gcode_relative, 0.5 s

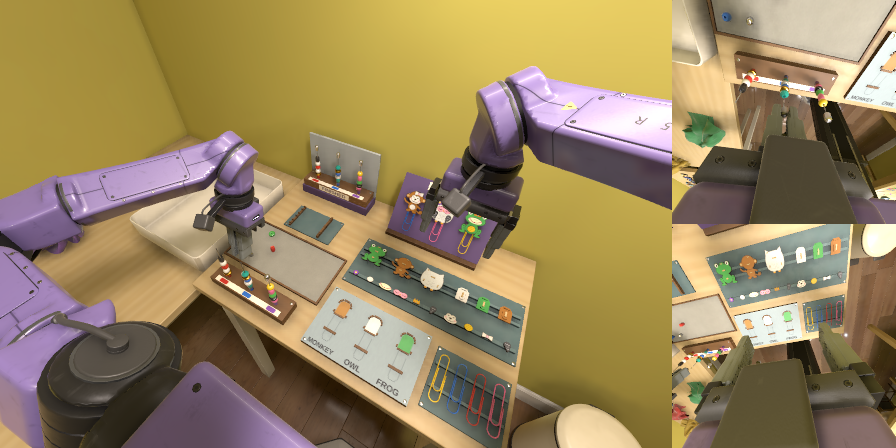R 488 39 287, 0 0 -100, 0 -100 0, 94. L 336 415 155, -21 0 -98, 2 -100 0, 10. Base. Camera 118 42 653, 57 36 -74, 53 -85 0

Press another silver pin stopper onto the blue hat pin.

T2 G91 G1 X-7.0 Y-0.1 Z-8.0 A0.0 B0.0 C0.0 S0.0
